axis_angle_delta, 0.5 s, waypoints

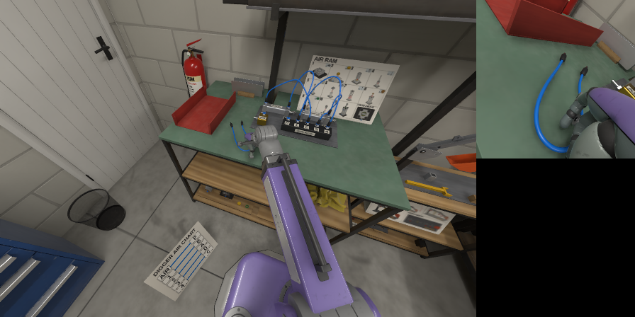R 543 336 821, -3 8 -100, 87 49 2, 31, tips 14 13 108, 16 81 107, 6 36 87, -9 31 79, -18 32 70. Base. Head 20 50. Camera 27 198 1396, 60 22 -77, 34 -94 0

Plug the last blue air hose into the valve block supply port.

position: -1.3 0.5 4.5; rotation: 0.62 -0.79 -0.04 0.6; gripper: 3.1; thumb: 0.1 0.2 -0.1; index: 0.0 0.1 0.0; middle: 0.0 0.0 0.0; ring: -0.1 0.0 0.0; little: 0.0 0.0 0.0
base: 0.0 0.0 0.0
